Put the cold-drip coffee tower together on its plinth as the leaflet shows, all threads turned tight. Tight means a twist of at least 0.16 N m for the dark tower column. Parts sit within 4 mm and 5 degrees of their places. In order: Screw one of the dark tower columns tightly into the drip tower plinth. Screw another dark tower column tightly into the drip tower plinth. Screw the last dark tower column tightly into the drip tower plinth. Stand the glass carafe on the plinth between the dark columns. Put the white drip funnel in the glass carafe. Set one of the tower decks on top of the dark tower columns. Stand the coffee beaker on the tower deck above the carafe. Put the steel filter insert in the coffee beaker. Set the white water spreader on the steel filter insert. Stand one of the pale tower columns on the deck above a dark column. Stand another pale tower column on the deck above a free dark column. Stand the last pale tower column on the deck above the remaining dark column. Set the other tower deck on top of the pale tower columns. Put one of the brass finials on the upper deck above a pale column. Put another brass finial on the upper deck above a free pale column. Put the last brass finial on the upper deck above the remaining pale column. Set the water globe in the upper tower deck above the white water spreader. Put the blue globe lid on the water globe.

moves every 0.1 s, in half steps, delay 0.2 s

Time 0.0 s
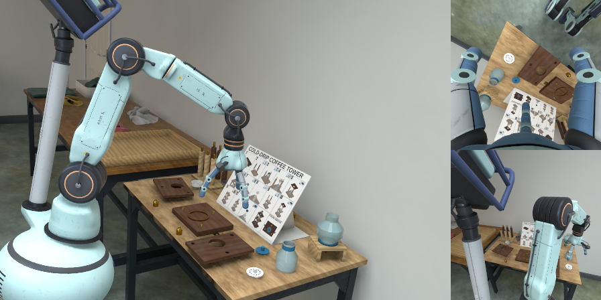C517 R517635571499600500441500580142t500418647i571541647m429541647e437537568

hold
B501501500
B502504499
B505508499
B507512498
B510516498
B512519497
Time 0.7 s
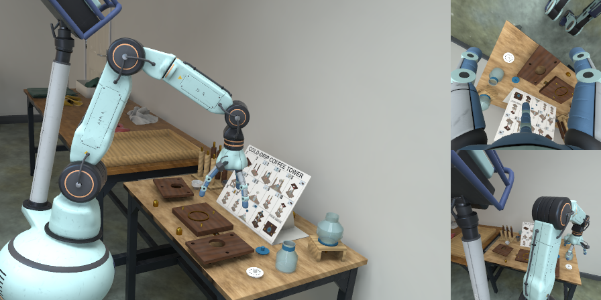C517 R516635572499600500441499581142t500418647i571541647m429541647e437537569

B514522497
B516525496
B517528496
B519531496
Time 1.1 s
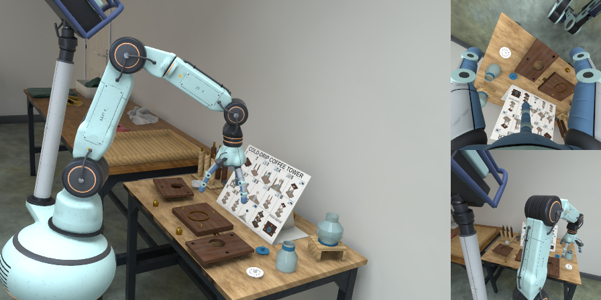C517 R516635581499600500441499581142t500418647i571541647m429541647e437537579

B520533495
B522534495
B523536495
B523538494
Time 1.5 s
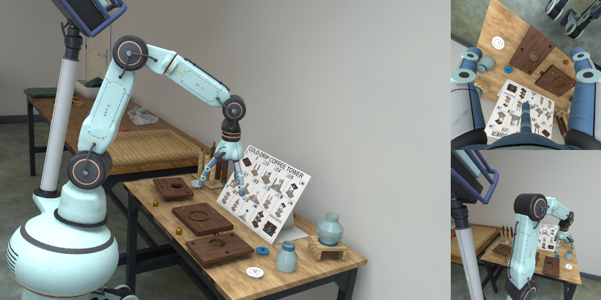C517 R515635596499600500443499582142t500418647i571541647m429541647e435537594

B523538494
B524538494
B524538495
B523537495
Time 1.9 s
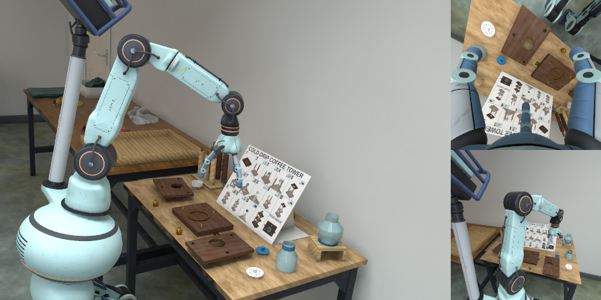C517 R514635611499600500444499583142t500418647i571541647m429541647e434537613

B523536495
B522535494
B521534495
B520532495
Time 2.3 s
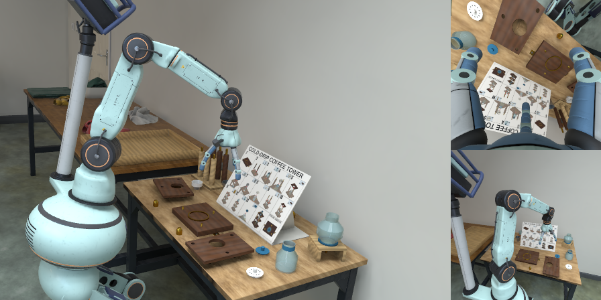C517 R513635631499600500445500584142t500418647i571541647m429541647e434537632

B518529496
B516527496
B514523497
B513520497
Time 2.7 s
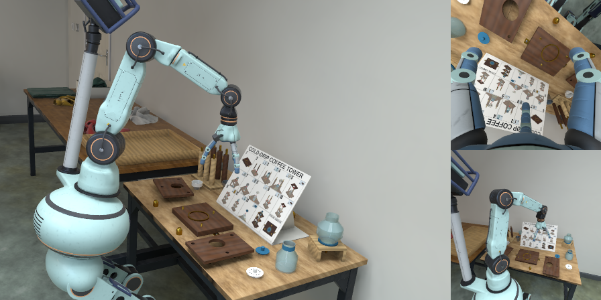C517 R513635644499600500446500584142t500418647i571541647m429541647e434537648

B511517497
B508513498
B506509499
B503505499
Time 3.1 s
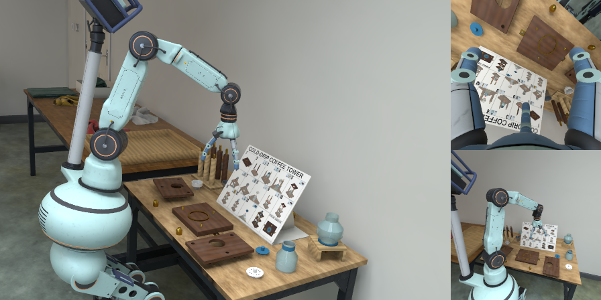C517 R513635656499600500447500585142t500418647i571541647m429541647e434537659

hold
hold
hold
hold
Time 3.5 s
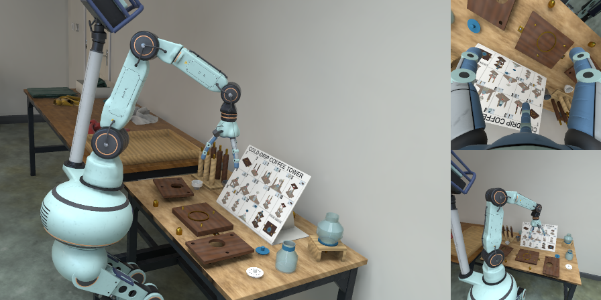C517 R513635659499600500448500585142t500418647i571541647m429541647e434537662

hold
hold
R501504522t500502500i498499500m502499500
R503508549t500512500i490494500m510494500
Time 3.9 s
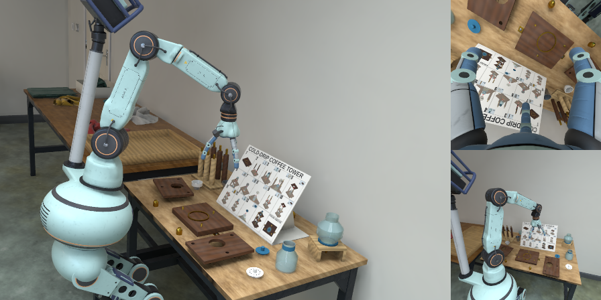C517 R513635658499600500448500585142t500418647i571541647m429541647e434537662

R505514580i490494500m510494500
R505518605500502500500t500510499i491495499m509495499
R505520620t500507499i491495499m509495499
R506520622503504499500t500506500i490495500m510495500
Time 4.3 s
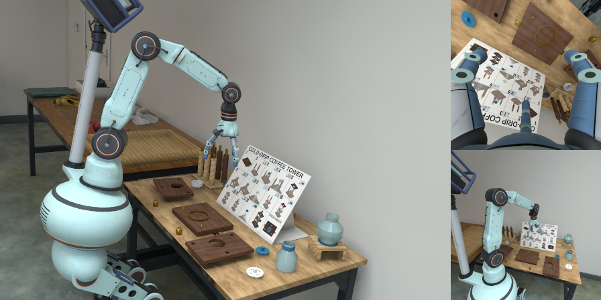C517 R513636665499600500448500585133t500425647i565537647m435537647e435537663

R505520624503504499500t500506500i489494500m511494500
R506520622503504499500t500506500i489494500m511494500
R507520625503504499500t500507500i490494500m510494500
R508520623502504501500t500508500i490494500m510494500
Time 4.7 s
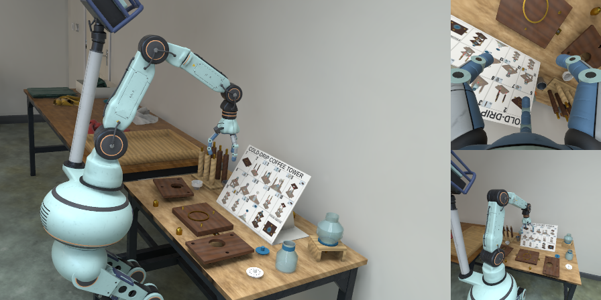C517 R514640691500600499450500586109t500435646i553531647m447531647e440540669

R507520621502506501500t500508500i490494500m510494500
R506522622503506499500t500509500i490494500m510494500
R505522624503504499500t500509500i490494500m510494500
R505520624503504499500t500511500i491494500m509494500
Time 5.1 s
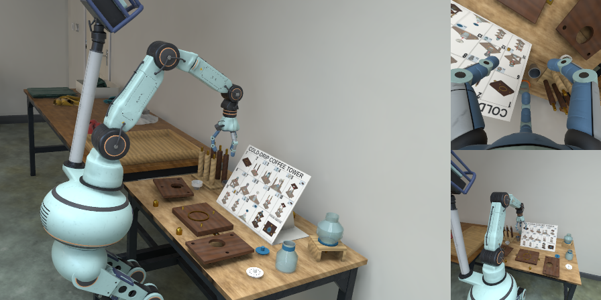C517 R515645721499600499453500588082t500445646i540523647m460523647e448547679

R508520623503504499500t500512500i496497500m504497500
R506520622t500512500i496498500m504498500
R506522622502502501500t500505500i499500500m501500500
R507520612t500507498i486493496m514493496
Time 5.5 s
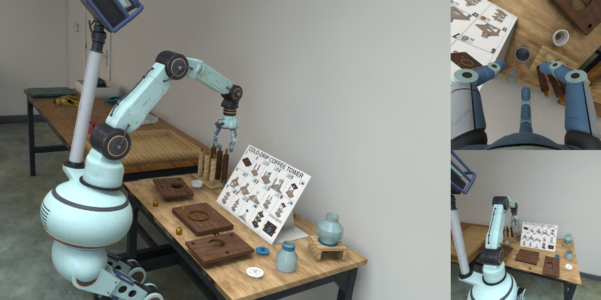C517 R516650748500600499456500590057t500458647i529517647m471517647e455557693

R505516589501502498500t500504500i499499500m501499500
R503510560t500509498i491494497m509494497
R502504531t500517495i484490492m516490492
Rt500500501i504503501m496503501
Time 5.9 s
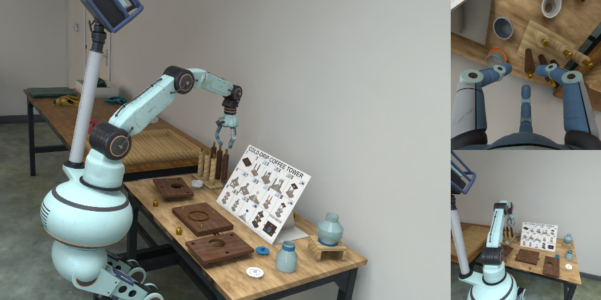C517 R516654772500600499457501590040t500467646i522513645m478513645e460573708

hold
hold
hold
R502514496
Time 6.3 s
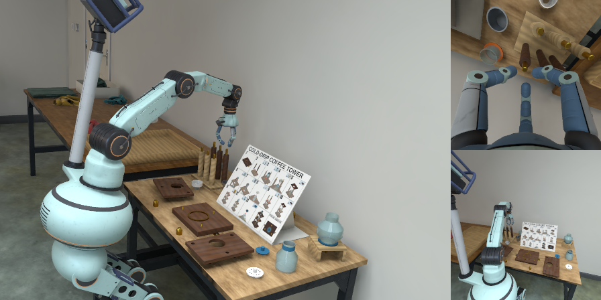C517 R516654776500600500457500590035t500472646i521512645m479512645e460577711

R502528494
R502536496
R500540500
R500544500
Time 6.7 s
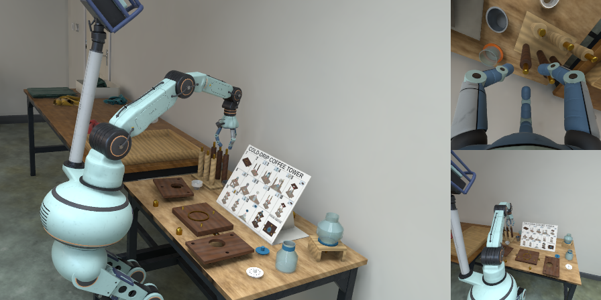C517 R517656775500600500457500590046t500469647i527516646m473516646e461577711

R500544500
R500540500
R500534500
R500520500
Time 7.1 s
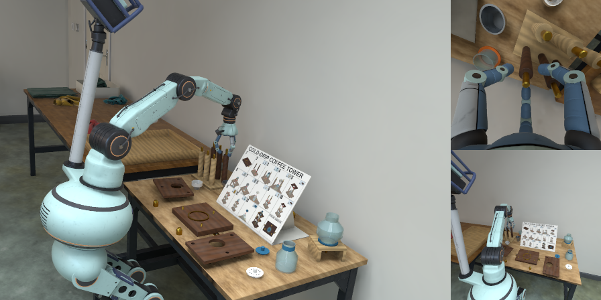C517 R517667775500600500457500590046t500469647i527516646m473516646e462580712

hold
hold
hold
Rt500512500i491494500m509494500
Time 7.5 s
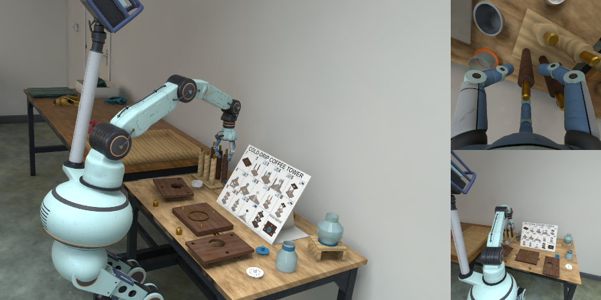C517 R517671775500600500457500590046t500469647i527516646m473516646e463581713

hold
Rt500513500i490494500m510494500
Rt500506500i491495500m509495500
Rt500505500i496498500m504498500
Rt500507497i492496496m508495496
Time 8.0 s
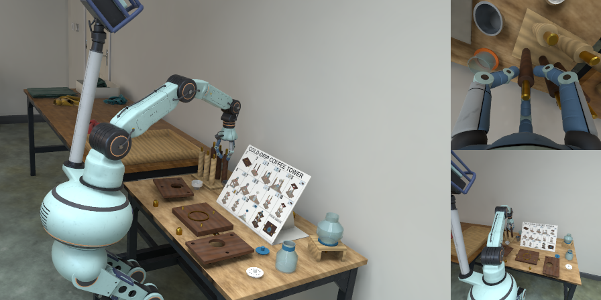C517 R517671775500600500457500590026t500480647i519511646m481511647e463581713

Rt500519489i478487485m523487485
Rt500527482i468481474m533481474
R500490500t500525485i471483478m530482477
R500476500t500526484i469482476m532481475
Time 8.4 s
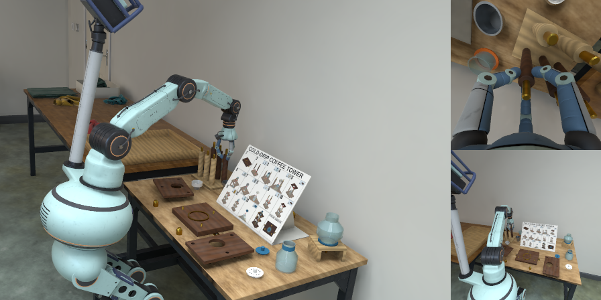C517 R517671775500600500457500590021t500483647i516510646m483510647e463581713

R499456497t500528483i467481473m534480472
R498434490500498500500t500528482i466480472m535479471
R496428474500496500500
R493432456500494500500
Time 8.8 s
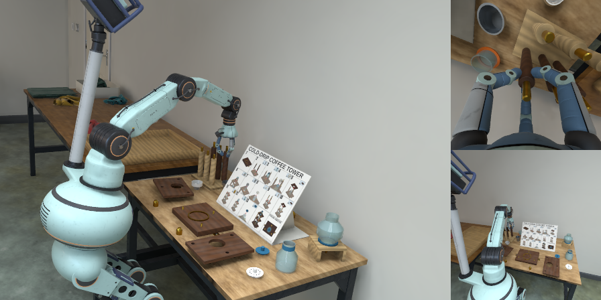C517 R517668775500600500457500590020t500484646i516509646m483510646e462579712

R488446436499490502500
R485458419499488502500
R483474402500486500500
R480488385500482500500
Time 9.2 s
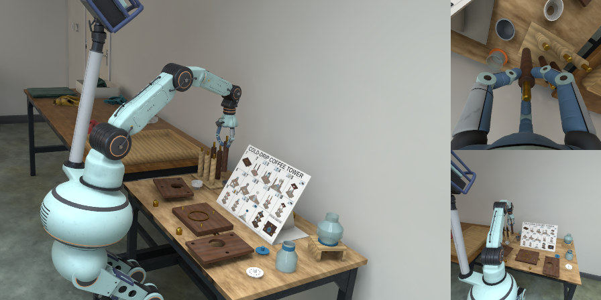C517 R515652766500600500453500588020t500484646i516509646m484510646e458567704

R476500372497478501500
R475508370497476501500
R477514371498476499500
R478516369498474499500
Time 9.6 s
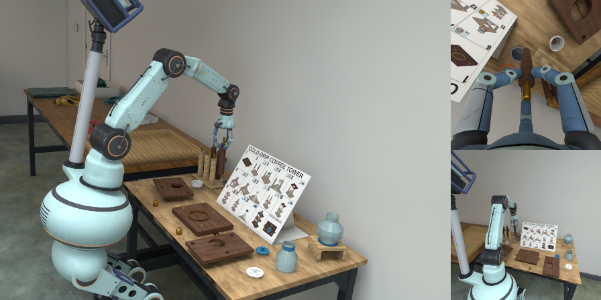C517 R511649741500600501441500581020t500484646i516509646m484510646e451552689

R477516371497474501500
R477514371497476501500
R477514371497476501500
R476516368497478501500
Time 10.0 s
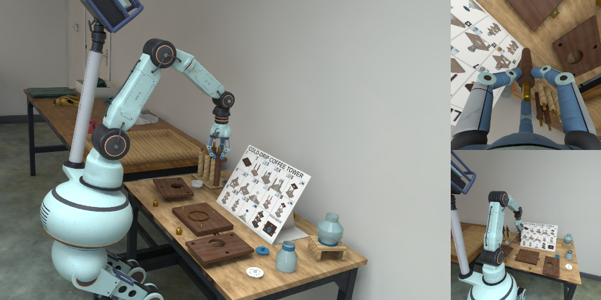C517 R507652713500600501427500568020t500484646i516509646m484510646e443543675

R477516371498482499500
R477516371498484499500
R477514371497486501500
R477514371497488501500
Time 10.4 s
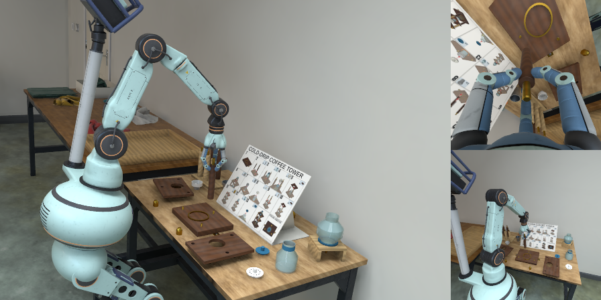C517 R502656684500600501417500556020t500484646i516509646m484510646e436538666

R483514388497492501500
R486510416497496501500
R493506449
R498502480498498499500i466481472m535479470
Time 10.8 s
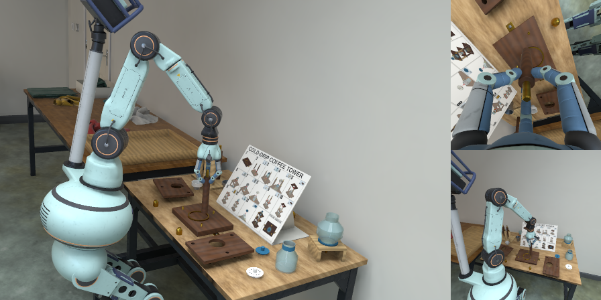C517 R497659657500600501412499548020t500484646i516509646m484510646e434537662

hold
hold
R500510489
R497520481
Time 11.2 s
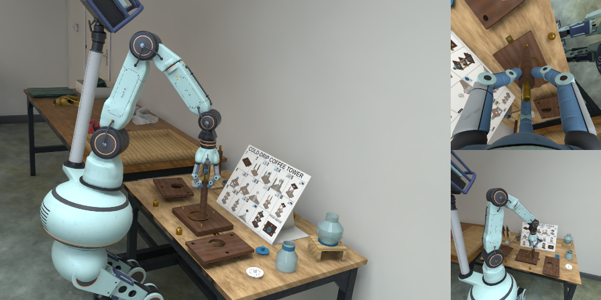C517 R496660650500600501412500547020t500484646i516509646m484510646e434537661

R497520486
R500516496
R500514500
R500514500m536478469
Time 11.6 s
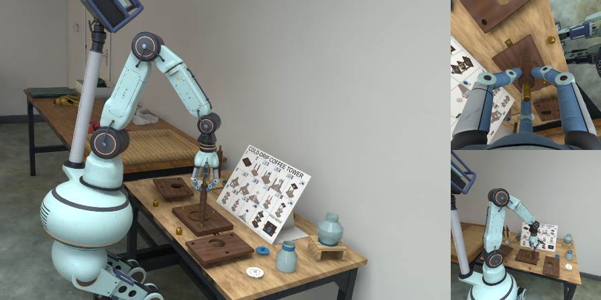C517 R496663648500600500412500547020t500484646i516509646m483510646e437538660

R499514497
R500514496
hold
hold
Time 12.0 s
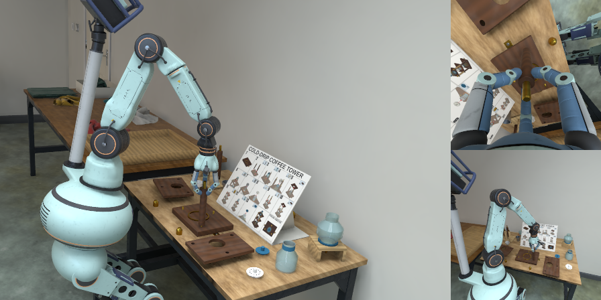C517 R496666648500600500412500547020t500484646i516509646m483510646e439538660

Ri465481472
hold
hold
R498504499
hold
R497506501
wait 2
R498506499499550502500t500529481i465481471m537479468
